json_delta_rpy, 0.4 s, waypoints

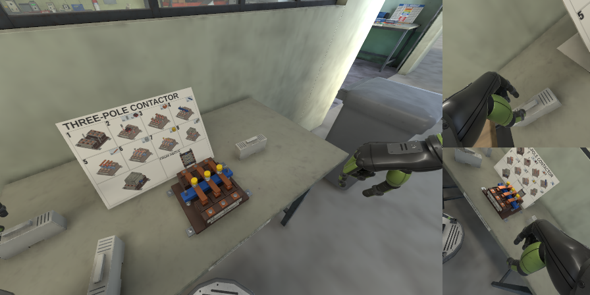R 334 -276 213, 0 0 -100, 43 90 0, 18, tips 15 24 124, 15 70 125, 6 44 74, -10 40 66, -21 39 60. L 217 565 126, 0 1 -100, -78 -63 -1, 15, tips 15 -25 124, 15 -68 126, 6 -43 74, -10 -40 66, -21 -39 59. Base. Camera 101 8 535, 72 7 -69, 9 -100 0

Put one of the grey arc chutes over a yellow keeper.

{"right": {"position": {"x": 0.0, "y": 0.3, "z": 0.0}, "thumb": {"thumb_x": 0.1, "thumb_y": -0.1, "thumb_z": 0.0}, "index": {"index_x": -0.3, "index_y": -0.8, "index_z": -0.1}, "middle": {"middle_x": -0.4, "middle_y": 0.2, "middle_z": -0.4}, "ring": {"ring_x": 0.0, "ring_y": 0.1, "ring_z": 0.0}, "little": {"little_x": 0.3, "little_y": -0.1, "little_z": 0.0}}, "left": {"position": {"x": -0.9, "y": -0.2, "z": -37.1}, "rotation": {"roll": -0.1, "pitch": 0.0, "yaw": -0.5}, "grip": 0.08, "thumb": {"thumb_x": 0.0, "thumb_y": -4.4, "thumb_z": -1.0}, "index": {"index_x": 0.0, "index_y": 4.9, "index_z": -1.0}, "middle": {"middle_x": 0.0, "middle_y": 0.0, "middle_z": -0.9}, "ring": {"ring_x": 0.0, "ring_y": -0.5, "ring_z": -1.0}, "little": {"little_x": 0.0, "little_y": -1.0, "little_z": -0.8}}, "base": {"forward": -0.1, "left": 0.0, "turn_left": 0.0}}
